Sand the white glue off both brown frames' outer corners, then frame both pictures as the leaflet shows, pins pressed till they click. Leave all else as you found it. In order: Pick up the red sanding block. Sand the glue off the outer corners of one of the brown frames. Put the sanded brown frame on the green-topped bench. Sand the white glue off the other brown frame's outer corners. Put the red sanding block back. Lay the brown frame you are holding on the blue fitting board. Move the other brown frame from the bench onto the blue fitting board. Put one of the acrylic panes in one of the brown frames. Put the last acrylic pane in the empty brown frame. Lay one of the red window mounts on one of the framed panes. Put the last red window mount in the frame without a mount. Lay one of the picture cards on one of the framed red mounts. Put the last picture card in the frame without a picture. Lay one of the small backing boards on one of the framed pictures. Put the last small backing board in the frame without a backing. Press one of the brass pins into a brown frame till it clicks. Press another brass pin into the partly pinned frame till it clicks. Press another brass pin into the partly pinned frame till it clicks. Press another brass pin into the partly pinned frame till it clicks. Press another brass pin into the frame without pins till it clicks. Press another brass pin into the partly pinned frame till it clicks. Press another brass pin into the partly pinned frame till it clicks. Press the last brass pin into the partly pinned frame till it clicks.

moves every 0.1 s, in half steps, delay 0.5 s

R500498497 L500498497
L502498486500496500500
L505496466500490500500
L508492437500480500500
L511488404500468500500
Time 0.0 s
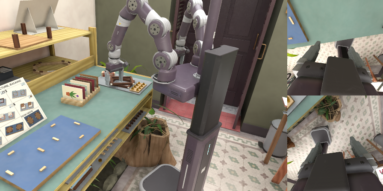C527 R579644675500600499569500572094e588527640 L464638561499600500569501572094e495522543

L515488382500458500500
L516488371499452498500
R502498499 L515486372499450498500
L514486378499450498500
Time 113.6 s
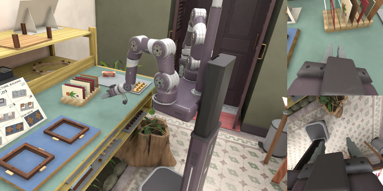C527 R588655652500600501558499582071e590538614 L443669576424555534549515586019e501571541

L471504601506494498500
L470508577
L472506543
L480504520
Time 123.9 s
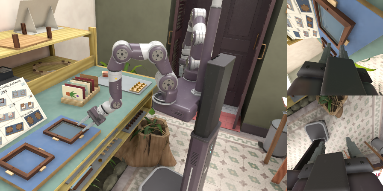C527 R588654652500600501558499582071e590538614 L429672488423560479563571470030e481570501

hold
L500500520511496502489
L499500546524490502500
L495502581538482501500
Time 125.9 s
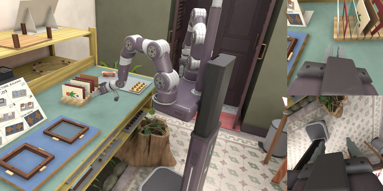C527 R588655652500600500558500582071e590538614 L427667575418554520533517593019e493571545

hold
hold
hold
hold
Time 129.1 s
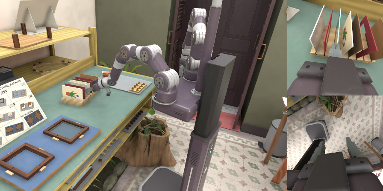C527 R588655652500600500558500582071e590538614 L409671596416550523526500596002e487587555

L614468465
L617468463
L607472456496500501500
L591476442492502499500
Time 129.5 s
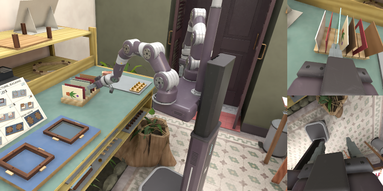C527 R588655652500600500558500582071e590538614 L416664594417550523527500596002e491579554

L561482418484506499500
L528486397477512499500
L501492380470514500500
L482494369466514498500
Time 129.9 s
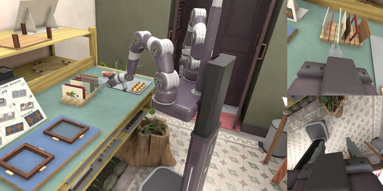C527 R588655652500600500558500582071e590538614 L441657587417550523527500596002e504567552

L471494370464516499500
L465492369464516499500
L460494375464516499500
L454492375463516497500
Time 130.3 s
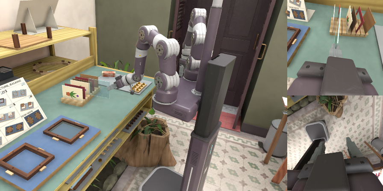C527 R588655652500600500557500582071e590538614 L452653569418553522534513593002e511558544

L450492375462516499500
L445492376463518500500
L442492379463518500500
L438492376462516499500
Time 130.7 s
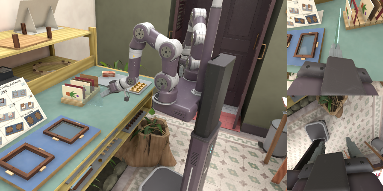C527 R588655652500600500558500582071e590538615 L445652541421559518545535582002e506552526

L438492379462516499500
L437490378460518500500
L436490380460518500500
L435492382460518500500
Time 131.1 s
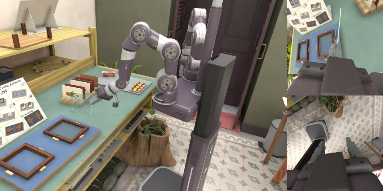C527 R588655652500600500558500582071e590538614 L435651515424564512556555562002e501549510

L432492381460518500500
L431492380460518500500
L430492382460518500500
L429492384460518500500
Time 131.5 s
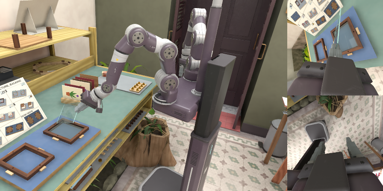C527 R588655652500600500558500582071e590538614 L421649490426567503563569536002e497550497

L429492388466516501500
L432496391471512501500
L442506409478508501500
L457514432484506502500
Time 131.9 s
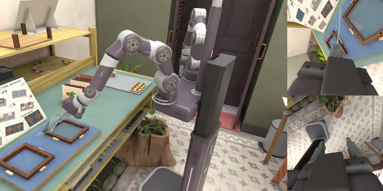C527 R588654652500600500558500582071e590538614 L406648464426567494567574506002e490555487

L476516458
L488514481
L498506494
hold
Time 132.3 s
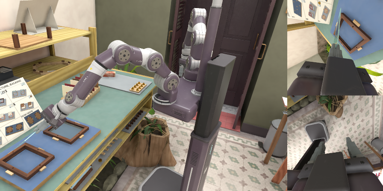C527 R588654652500600500558500582071e590538614 L392648441426566487567572481002e481564476

hold
hold
L501498502
hold
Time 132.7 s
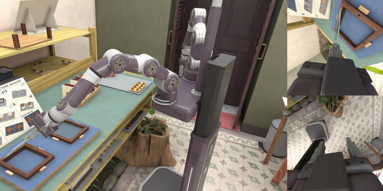C527 R588654652500600501558500582071e590538614 L387652434425565485566571476002e477572471

L504496505
L504496505
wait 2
L498510504497498500500
L496520508496498501500
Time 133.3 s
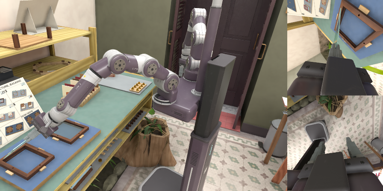C527 R588654652500600501558499582071e590538614 L387652434425565485566571476002e477573471

L498518507
L501512502
L501506494
L497502490498498501500
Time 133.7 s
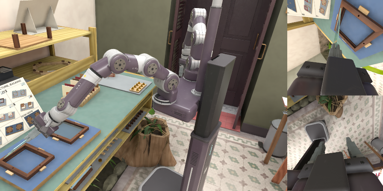C527 R588654652500600501558500582071e590538614 L387652434425565485566571476002e477573471

L498504497495498504500
L502510506492500503500
L503510508491500504500
L504510509491500504500
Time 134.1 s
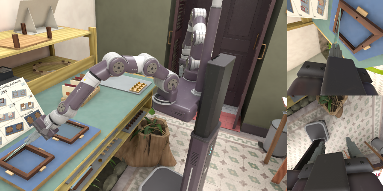C527 R588654652500600500558500582071e590538614 L386656435425564483566571475002e476576472

L502506509
L499500506
hold
L501500502
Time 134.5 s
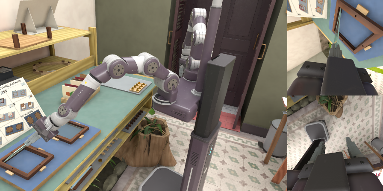C527 R588654652500600501558500582071e590538614 L385658435424562480565571473002e476579472

hold
hold
L501498502499500498528
hold
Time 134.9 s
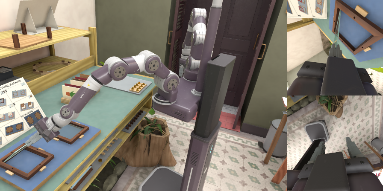C527 R588654652500600501558500582071e590538614 L385659436423560478564571471002e477582474

hold
hold
L507504500
L515518496
L520530493
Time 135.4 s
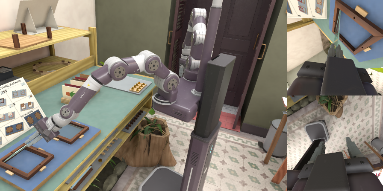C527 R588654652500600501558500582071e590538614 L385660436423560478564571471023e477582474

L521538492
L521542492
L518540494
L519534496
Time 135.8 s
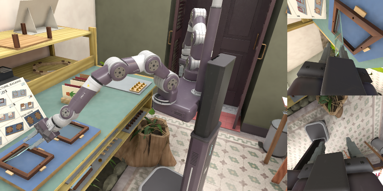C527 R588654652500600501558500582071e590538614 L386661436424561478564571471030e477582474

L524524492
L526514491
L523504491
L521498492
